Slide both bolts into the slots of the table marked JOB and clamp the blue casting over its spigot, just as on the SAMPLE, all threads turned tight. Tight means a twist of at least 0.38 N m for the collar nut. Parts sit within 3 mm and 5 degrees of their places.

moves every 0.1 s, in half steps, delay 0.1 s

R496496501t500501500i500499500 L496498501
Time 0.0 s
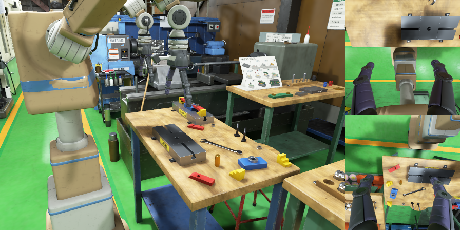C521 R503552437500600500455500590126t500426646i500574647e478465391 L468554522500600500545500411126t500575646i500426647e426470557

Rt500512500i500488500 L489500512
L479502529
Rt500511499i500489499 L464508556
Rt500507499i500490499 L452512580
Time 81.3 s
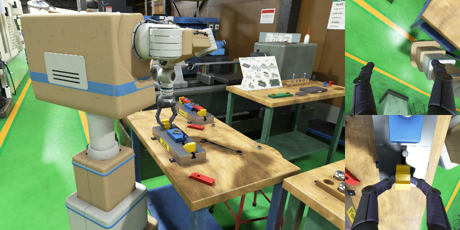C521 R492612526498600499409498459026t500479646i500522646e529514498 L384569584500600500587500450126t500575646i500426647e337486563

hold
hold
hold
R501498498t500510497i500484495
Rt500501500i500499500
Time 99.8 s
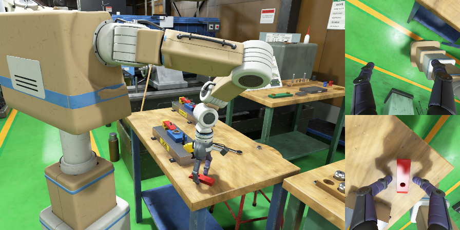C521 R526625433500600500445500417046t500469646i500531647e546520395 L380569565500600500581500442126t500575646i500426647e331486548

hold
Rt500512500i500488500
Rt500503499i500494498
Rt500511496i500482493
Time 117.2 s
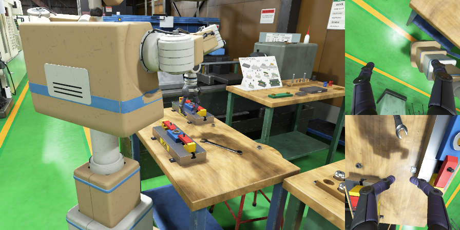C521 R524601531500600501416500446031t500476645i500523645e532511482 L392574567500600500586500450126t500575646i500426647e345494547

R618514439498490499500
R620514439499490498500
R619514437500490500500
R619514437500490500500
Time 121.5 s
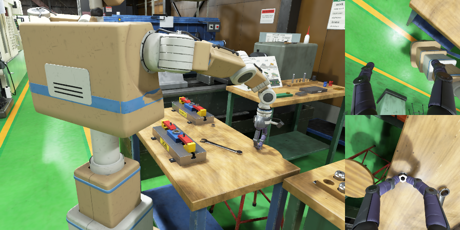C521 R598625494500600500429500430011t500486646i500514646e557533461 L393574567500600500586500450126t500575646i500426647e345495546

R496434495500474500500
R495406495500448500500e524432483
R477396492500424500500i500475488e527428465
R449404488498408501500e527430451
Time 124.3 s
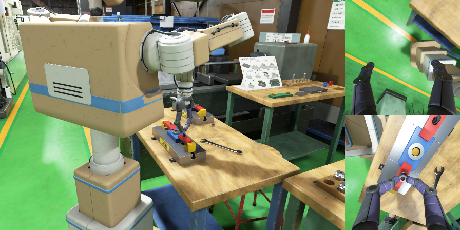C521 R511600482500600500563500578011t500487645i500514646e553501465 L392574567500600500586500450126t500575646i500426647e345494547

hold
R504498499
hold
hold
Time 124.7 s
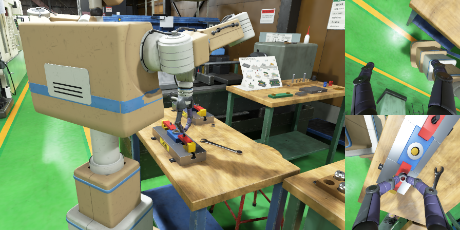C521 R512600482500600500563500578011t500487645i500514646e553501465 L392574567500600500586500450126t500575646i500426647e345494547

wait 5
R500502492504500499500
R501506489508500498500
R501506489508500498500
R500504494
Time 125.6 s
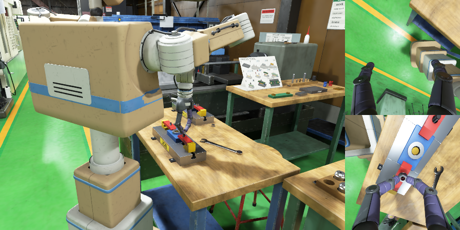C521 R512601481501600504563497578011t500487645i500514646e553502465 L392574567500600500586500450126t500575646i500426647e345494547

R501504496
R501504498
R501504498
R499504498
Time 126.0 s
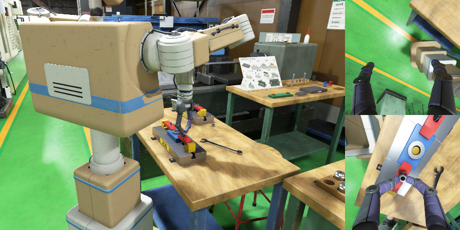C521 R512602481501600504563496578011t500487645i500514646e554503465 L392574567500600500586500450126t500575646i500426647e345494547

R499504496
R499504496
R501502498
R501500498
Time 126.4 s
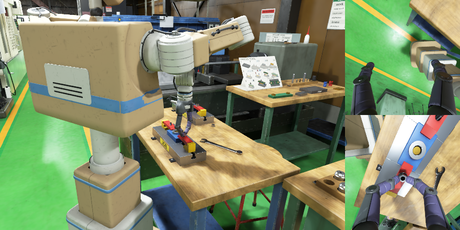C521 R512604481501600504563496578011t500487645i500514646e553504466 L392574567500600500586500450126t500575646i500426647e345494547

R501500498
hold
hold
R499498498496508501500t500515494i500477489
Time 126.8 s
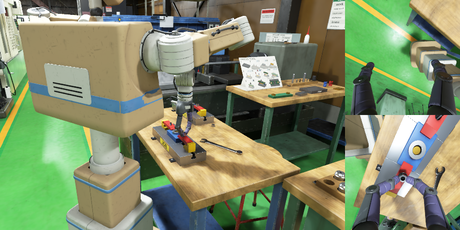C521 R512604481501600504563496578011t500487645i500514646e554504465 L392574567500600500586500450126t500575646i500426647e345494547

R500498500490522503500
R500500500493558504500t500513495i500479490
R500500500499594502500i500480491e498502501
R499500498500614500500t500512495i500481492
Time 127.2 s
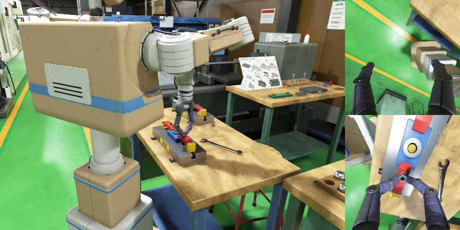C521 R512604481500600500582500557011t500486646i500514646e554505465 L392574567500600500586500450126t500575646i500426647e345494547

R499500498500616500500i500482492
R500500500500620500500
R500500500500620500500
R500500500500620500500
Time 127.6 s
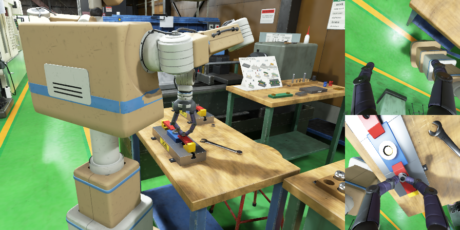C521 R512604481500600500598500479011t500486646i500514646e554506465 L392574567500600500586500450126t500575646i500426647e345495547

R502500499502618499500e500504500
R500500500502620499500
R500500500502620499500
R501500498500620500500
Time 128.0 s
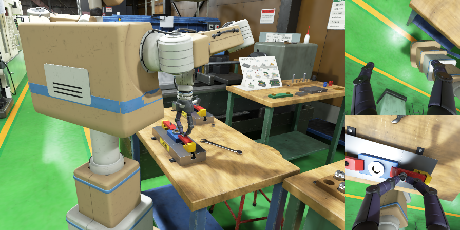C521 R512604482500600500551500414011t500486646i500514646e554507465 L392574567500600500586500450126t500575646i500426647e345495547

R501500498500620500500
R501500498500622500500e500504500
R501500498502620499500
R501500498502618499500
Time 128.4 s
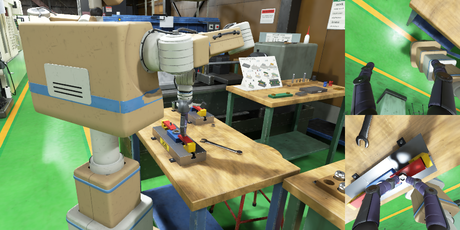C521 R512604482500600499470499405011t500486646i500514646e555508465 L392574567500600500586500450126t500575646i500426647e345494547

R501500496500618500500
R501500496500620500500
R501498498500618500500e498502501
R501498498500618500500
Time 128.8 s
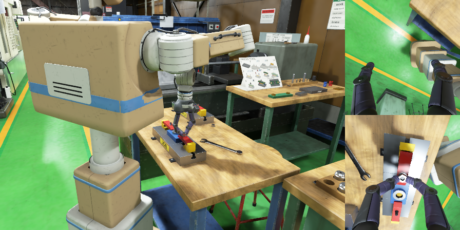C521 R512604482500600500409500458011t500486646i500514646e555510465 L392574567500600500586500450126t500575646i500426647e345494547

R501500496500618500500
R499500496500616500500e498498501
R499498496500620500500e493486504
R499498496500618500500
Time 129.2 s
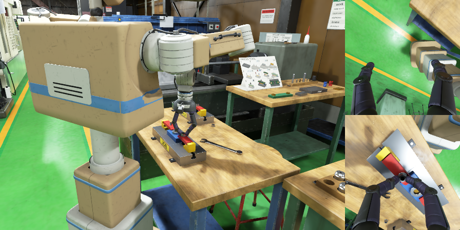C521 R512604482500600500408500539011t500486646i500514646e555510465 L392574567500600500586500450126t500575646i500426647e345495547

R501498496500618500500
R501500498500618500500i500483493
R501500498500612500500e500504500
R499498498500572500500
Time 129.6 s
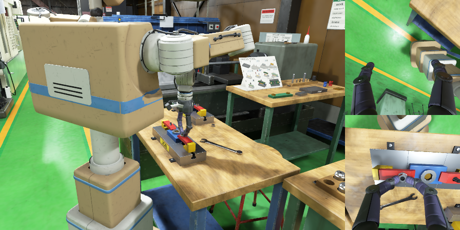C521 R512604482500600500467500595011t500486646i500514646e555510465 L392574567500600500586500450126t500575646i500426647e345495546

hold
hold
hold
Rt500507498i500491497
R499496498502496499500t500501500i500499500
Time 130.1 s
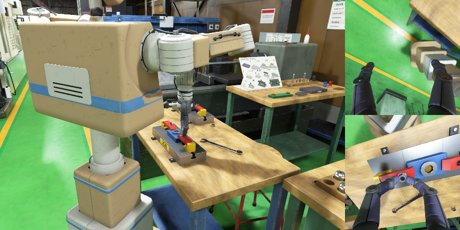C521 R512604482500600499488501599012t500486646i500514646e555510465 L392574567500600500586500450126t500575646i500426647e345495547

R499494498502494499500t500498500i500502500
R499494498500484500500t500496500i500504500
R499494498500446500500t500496499i500504499
R499496496500406500500i500503500
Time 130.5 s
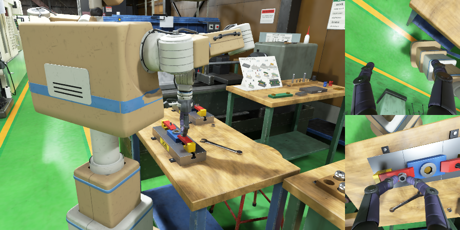C521 R512603482500600500479500598018t500482647i500517646e555509465 L392574567500600500586500450126t500575646i500426647e345495547

R501498496500384500500i500501500
R501500496500378500500t500499500i500501500e500492500
R501498498500376500500
R501498498500378500500i500501500
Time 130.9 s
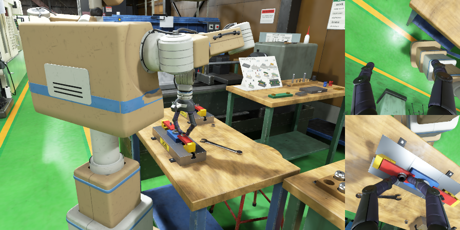C521 R512603482500600500414500552022t500480646i500519646e555508465 L392574567500600500586500450126t500575646i500426647e345495547

R501498498500378500500
R501498496500378500500e498490501
R501498496500378500500
R499498496500376500500
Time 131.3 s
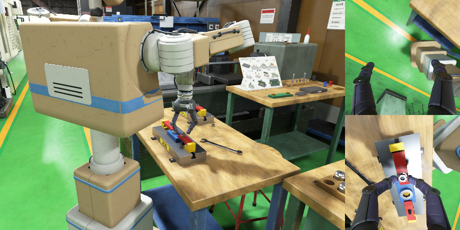C521 R512603482500600500405500469023t500480646i500519646e555507465 L392574567500600500586500450126t500575646i500426647e345495547

R499498498500378500500
R501498498500376500500e493490504
R501498498500376500500
R501498498500378500500
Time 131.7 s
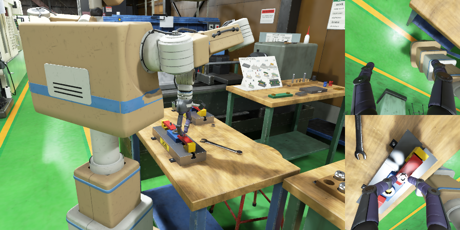C521 R512603482500600500462500408023t500480646i500519646e554506465 L392574567500600500586500450126t500575646i500426647e345495547

R499498496500376500500
R501498496500376500500
R501498498501378502500e499490498
R501498498501376502500
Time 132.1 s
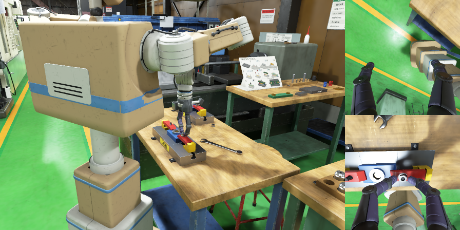C521 R512603482500600499546499411023t500480646i500519646e553504466 L392574567500600500586500450126t500575646i500426647e345494547

R501496498502378499500
R499496498502378499500
R499498496500378500500
R501500496500378500500e498492501
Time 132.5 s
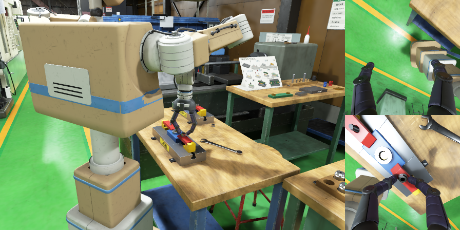C521 R512603482500600500597500477023t500480646i500519646e553503466 L392574567500600500586500450126t500575646i500426647e345495546

R501500498500376500500
R501502498500386500500
R499500498500426500500
R501500496
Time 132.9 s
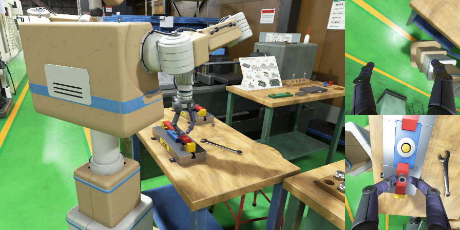C521 R512604482500600500584500555023t500480646i500519646e552502467 L392574567500600500586500450126t500575646i500426647e345495546

R501498498500494500500
hold
hold
R499500496500502500500t500505500i500496501
R499500496500504500500
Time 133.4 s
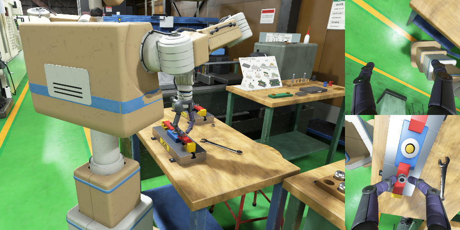C521 R512604482500600500580500560023t500480646i500519646e552502467 L392574567500600500586500450126t500575646i500426647e345495547

R501500498501508502500t500505500i500496500
R501498498501516502500t500501500i500498500
R501498498500554500500t500506497i500490496e500500500
R501498498500594500500t500513494i500481491
